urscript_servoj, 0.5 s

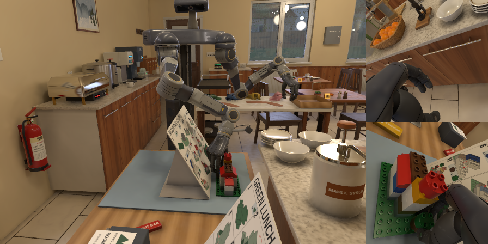R joints 28 67 -116 73 45 -86 137, 499 -237 49, 0 -1 -100, 28 -96 0, 23, tips 13 28 124, 24 65 125, 5 65 124, -10 43 56, -22 42 51. L joints 90 37 -42 101 58 -98 -38, 370 464 244, 1 0 -100, -97 24 -1, 42, tips 15 -18 124, 24 -75 126, 7 -75 125, -10 -40 66, -22 -40 59. Torso joints 689. Base. Camera 1182 -913 548, -78 56 -29, 59 81 -3
servoj([0.4897, 1.1743, -2.0315, 1.2744, 0.7862, -1.4958, 2.3952]) # right
rq_move(195) # right
set_thumb([0.013, 0.028, 0.124]) # right
set_index([0.024, 0.065, 0.125]) # right
set_middle([0.005, 0.065, 0.124]) # right
set_ring([-0.010, 0.043, 0.056]) # right
set_little([-0.022, 0.042, 0.051]) # right
servoj([1.5734, 0.6462, -0.7393, 1.7601, 1.0087, -1.7181, -0.6670]) # left
rq_move(144) # left
set_thumb([0.015, -0.018, 0.124]) # left
set_index([0.024, -0.075, 0.126]) # left
set_middle([0.007, -0.075, 0.125]) # left
set_ring([-0.010, -0.040, 0.066]) # left
set_little([-0.022, -0.040, 0.059]) # left
set_torso([0.689])
set_base([0.000, 0.000, 0.0000])

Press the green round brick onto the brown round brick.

servoj([0.5031, 1.1819, -2.0253, 1.3033, 0.7841, -1.5069, 2.4007]) # right
rq_move(172) # right
set_thumb([0.013, 0.022, 0.124]) # right
set_index([0.024, 0.070, 0.125]) # right
set_middle([0.005, 0.070, 0.125]) # right
set_ring([-0.011, 0.043, 0.055]) # right
servoj([1.5764, 0.6462, -0.7375, 1.7634, 1.0112, -1.7213, -0.6673]) # left
set_little([-0.021, -0.040, 0.059]) # left
set_base([0.000, 0.000, 0.0003])
